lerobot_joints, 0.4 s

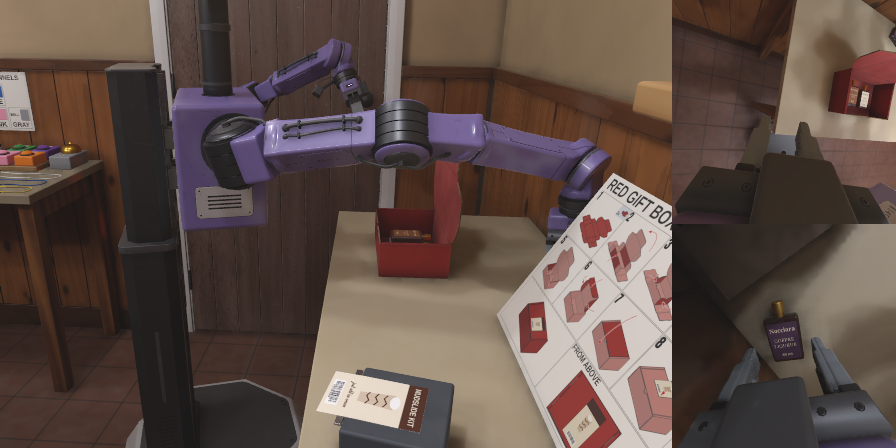R joints 108 34 45 46 -31 -85 155, 664 -409 829, 9 -2 -100, -78 62 -8, 68. L joints 85 77 122 122 -41 -102 66, 445 232 1005, 27 -40 -87, -29 -90 32, 34. Torso joints 626. Base. Camera 14 -1164 1245, 23 91 -34, 97 -24 2
{"right_j1.pos": 107.6, "right_j2.pos": 34.2, "right_j3.pos": 44.5, "right_j4.pos": 46.4, "right_j5.pos": -31.3, "right_j6.pos": -84.9, "right_j7.pos": 155.3, "right_grip.pos": 72, "left_j1.pos": 85.0, "left_j2.pos": 76.6, "left_j3.pos": 121.7, "left_j4.pos": 122.1, "left_j5.pos": -40.7, "left_j6.pos": -101.6, "left_j7.pos": 65.8, "left_grip.pos": 36, "t1.pos": 625.8, "forward.pos": 0.0, "left.pos": 0.0, "turn_left.pos": 0.0}

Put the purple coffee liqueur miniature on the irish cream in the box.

{"right_j1.pos": 104.6, "right_j2.pos": 33.7, "right_j3.pos": 43.6, "right_j4.pos": 45.8, "right_j5.pos": -32.0, "right_j6.pos": -80.7, "right_j7.pos": 153.2, "right_grip.pos": 72, "left_j1.pos": 85.0, "left_j2.pos": 76.6, "left_j3.pos": 121.7, "left_j4.pos": 122.1, "left_j5.pos": -40.7, "left_j6.pos": -101.6, "left_j7.pos": 65.8, "left_grip.pos": 36, "t1.pos": 625.9, "forward.pos": 0.0, "left.pos": 0.0, "turn_left.pos": 0.0}
